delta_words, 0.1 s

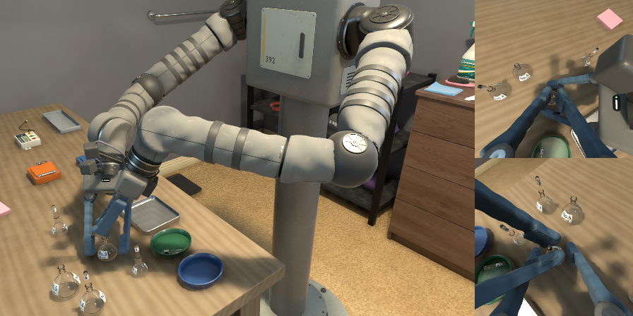R -275 525 616, 4 77 -63, -100 1 -5, 53. L -274 469 616, -55 83 -5, -9 0 100, 8. Camera 550, 0 45 89, 100 0 0

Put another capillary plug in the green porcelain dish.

R right 0 close 21 L close 8
